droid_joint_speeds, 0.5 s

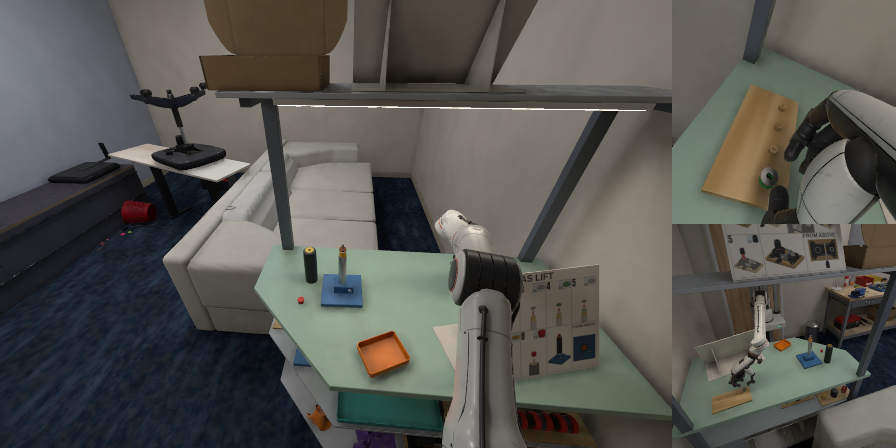R joints 14 56 58 -62 67 90, 808 -309 46, 22 -2 -98, -12 -99 0, 19, tips 24 38 155, 24 95 156, 9 62 106, -14 57 94, -30 55 84. Torso joints 496. Base. Camera 31 162 762, 83 6 -56, 7 -100 0

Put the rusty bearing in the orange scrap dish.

[0.00, 0.04, -0.17, 0.01, 0.12, -0.14, 0.86, 0.000, 0.000, 0.000, 0.000, 0.000, 0.000, 0.000, 0.000, 0.000, 0.000, 0.000, 0.000, 0.000, 0.000, 0.000, 0.000, 0.000, 0.000, 0.000]
